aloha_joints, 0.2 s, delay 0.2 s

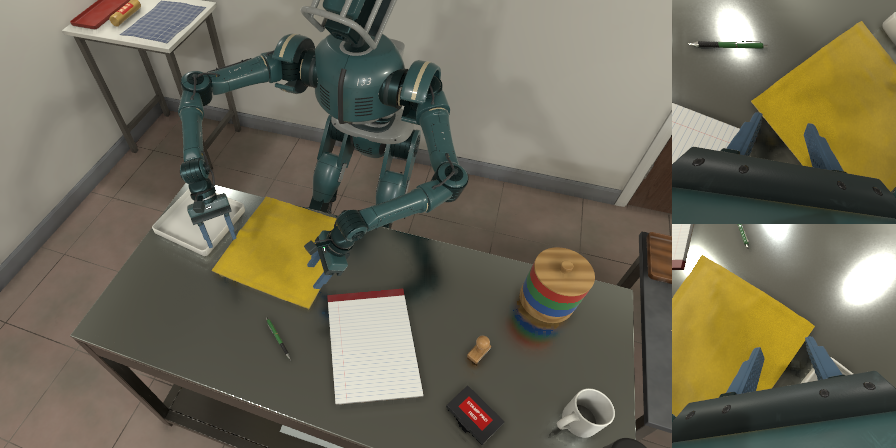R joints 97 38 -108 75 -71 49 -16, 625 -169 80, 32 40 -86, 73 -68 -4, 59. L joints 77 33 -74 74 -95 66 -13, 622 130 74, 29 -41 -86, -77 -64 4, 59. Torso joints 294. Base. Camera 1219 524 1162, -55 -30 -78, -42 91 -5
[1.336, 0.582, -1.287, 1.284, -1.650, 1.155, -0.232, 0.54, 1.693, 0.660, -1.878, 1.303, -1.232, 0.862, -0.282, 0.53, 0.294, 0.000, 0.000, 0.000]

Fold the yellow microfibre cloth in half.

[1.349, 0.411, -1.218, 0.865, -1.515, 1.169, -0.703, 0.54, 1.557, 0.504, -1.704, 0.871, -1.058, 1.000, -0.814, 0.53, 0.294, 0.000, 0.000, 0.000]
